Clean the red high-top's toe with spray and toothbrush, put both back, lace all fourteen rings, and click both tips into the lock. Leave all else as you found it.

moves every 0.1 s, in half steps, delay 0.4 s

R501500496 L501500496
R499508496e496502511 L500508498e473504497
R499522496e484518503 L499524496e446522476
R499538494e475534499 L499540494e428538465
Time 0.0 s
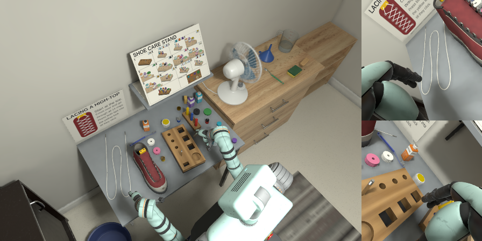C557 R539827434500600500432500573081t513490603i518589604m503590605e592835379 L461828349500600500568500427081t513510603i518411604m503410605e515837296

R499548496e471544497 L499550496e421540460
R499552496e471544496 L499554496e417536459
R500548498e466542492 L499550496e418528465
R501536496e454536493 L499538496e442528493
R501518496e440524495 L499520496e473532528
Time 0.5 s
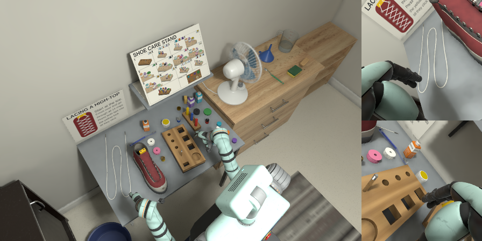C557 R539834434500600500432501573081t513490603i518589604m503590605e589840377 L461835350499600499568500427081t513510603i518411604m503410605e506842289

Re453506499
R499498496 L502500498
hold
hold
L499502496
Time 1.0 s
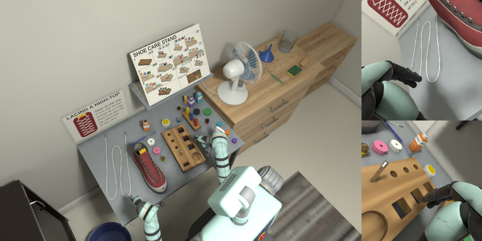C557 R539844434500600499432500573081t513490603i518589604m503590605e577851370 L461845349500600499568500427081t513510603i518411604m503410605e492853280

R499502496
Re518504527
hold
hold
hold
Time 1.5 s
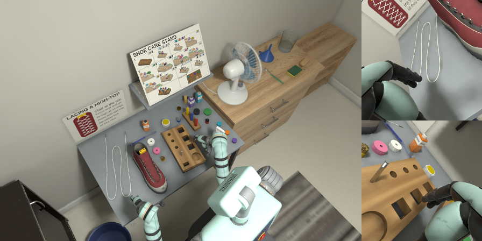C557 R539843434500600500432500573081t513490603i518589604m503590605e574850369 L461844349500600499568500427081t513510603i518411604m503410605e492853281

hold
B500501499
B499502499
hold
hold
hold
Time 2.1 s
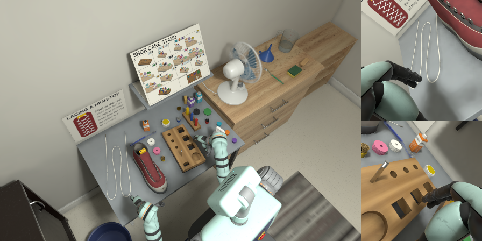C557 R539843434500600500432500573081t513490603i518589604m503590605e576851370 L461844349500600499568500427081t513510603i518411604m503410605e492853281

B500501499
hold
B499502499
B499502499
B499502498
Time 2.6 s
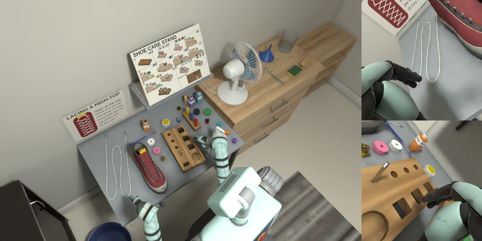C557 R539843434500600500432500573081t513490603i518589604m503590605e576851369 L461844349500600499568500427081t513510603i518411604m503410605e492853281

B499503498
B499503498
B499503498
B499503498
B498503497
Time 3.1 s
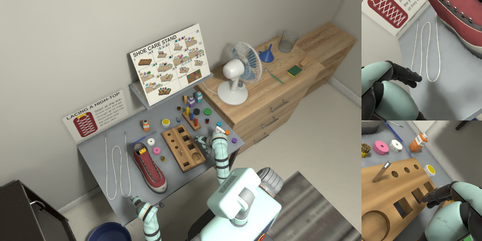C557 R539843433500600500432500574081t513490603i518589604m503590605e576851369 L461844349500600499568500426081t513510603i518411604m503410605e491853280

B498504497
B499504497
B499504497
B498505497
B498505497
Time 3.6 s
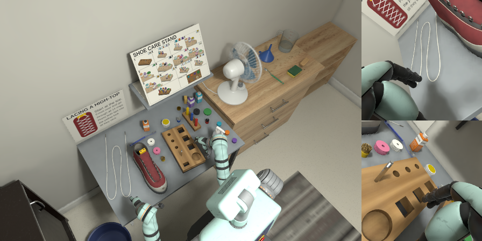C557 R540843432500600500433500574081t513490603i518589604m503590605e576851367 L460844348500600499567500426081t513510603i518411604m503410605e490853279

B499504497
B499505497
B498505496
B498505496
B499505497
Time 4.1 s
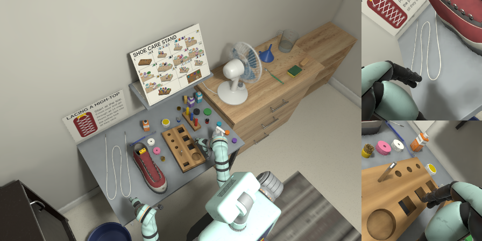C557 R540843429500600500434500575081t513490603i518589604m503590605e575851364 L460844347500600499566500425081t513510603i518411604m503410605e489853277

B498505496
B498505496
B498505496
B498505496
B498505496
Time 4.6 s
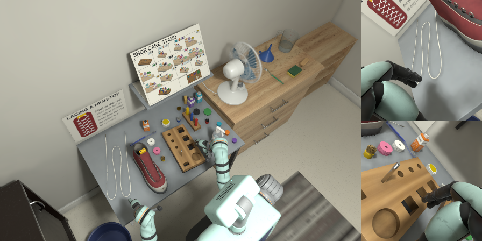C557 R540843427500600500435500576081t513490603i518589604m503590605e574851362 L459844345500600500565500424081t513510603i518411604m503410605e487853276

B498505497
B498505497
B498504496
B498504496
B498504497
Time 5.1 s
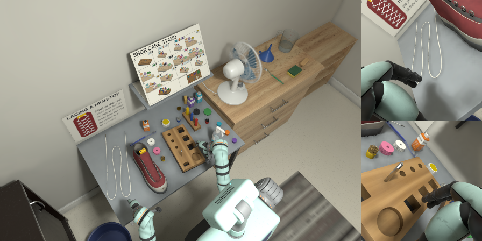C557 R540843425500600500436500577081t513490603i518589604m503590605e574851360 L458844344500600499564500423081t513510603i518411604m503410605e485853275

B498504497
B498504497
B498504497
B499503498
B499503498
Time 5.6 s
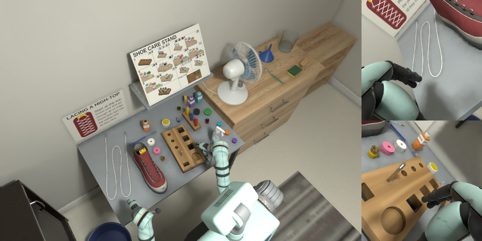C557 R541843423501600500437500577081t513490603i518589604m503590605e574851358 L457844344500600499563500423081t513510603i518411604m503410605e483853274

B499503498
B499502498
B499502499
B499502499
hold
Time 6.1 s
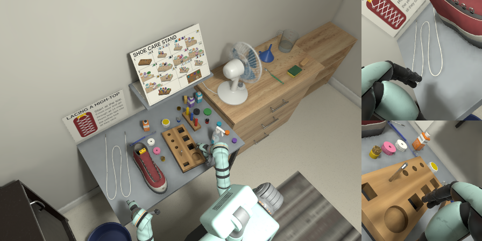C557 R541843422501600500437501578081t513490603i518589604m503590605e574851356 L457844343500600499563500422081t513510603i518411604m503410605e482853274

B500501499
hold
hold
hold
B500501499
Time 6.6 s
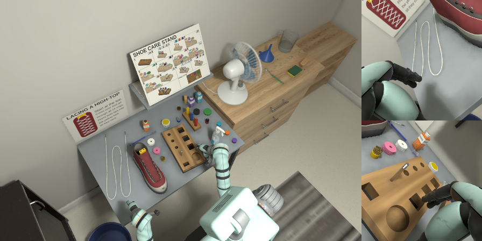C557 R541843421501600500438500578081t513490603i518589604m503590605e574851355 L456844342500600500562500422081t513510603i518411604m503410605e481853273

B499502499
B499503498
B499504497
B498504497
B498504497
B499504498
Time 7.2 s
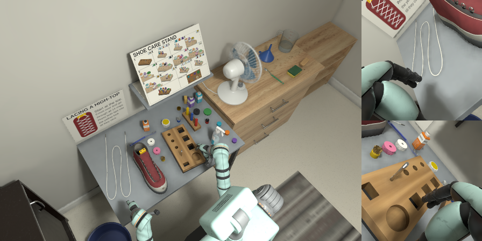C557 R541843420500600500438501578081t513490603i518589604m503590605e574851355 L456844342500600499562500422081t513510603i518411604m503410605e481853273

B499504498
hold
B500499501
hold
hold
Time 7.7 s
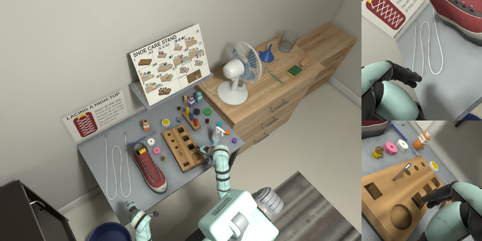C557 R541843418501600500439500579081t513490603i518589604m503590605e573851353 L456844341500600500561500421081t513510603i518411604m503410605e479853272

hold
hold
hold
hold
hold
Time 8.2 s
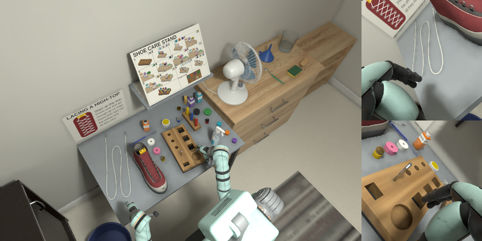C557 R541843418501600500439501579081t513490603i518589604m503590605e573851353 L456844341500600499561500421081t513510603i518411604m503410605e479853272

hold
hold
hold
hold
hold
hold
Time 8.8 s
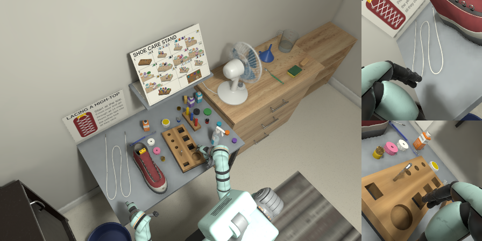C557 R541843418501600500439501579081t513490603i518589604m503590605e573851353 L455844341500600500561500421081t513510603i518411604m503410605e479853272

hold
hold
B501498501
B502496503
B502495504
B501496503
B500501499
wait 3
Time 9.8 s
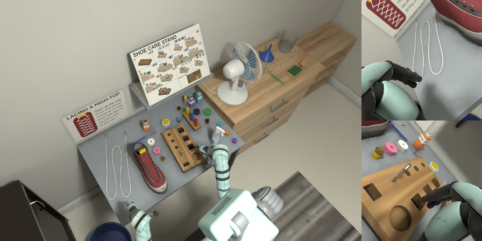C557 R541843419501600500438501579081t513490603i518589604m503590605e574851354 L456844342500600499562500421081t513510603i518411604m503410605e480853272

hold
hold
hold
R507494503503514507500t500501501i500499501m500498500e516504507 L504496501502504500500
R513488506507526515500t500505501i500495501m500495500e536510509 L509492506502506502500
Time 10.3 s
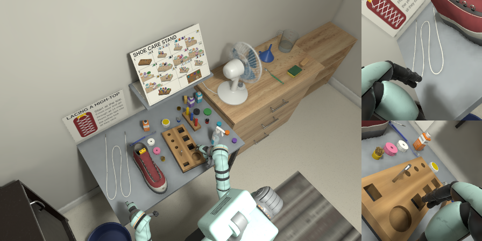C557 R541843419501600500438500579081t513490603i518589604m503590605e573851354 L455844341500600500562500421081t513510603i518411604m503410605e480853272

R518488509507530517500t500504501e542512508 L514490509502506502500
R518490509507530517500t500507501m500499500e542510508 L514488511504508501500
R516490509507530517500t500512503i500497501m500498501e540508508 L512488510504508501500
R516490509507530517500t500500501i500503499m500499500e538506509 L512490508502508502500
R516488507507530517500e536506507 L512490510502508502500
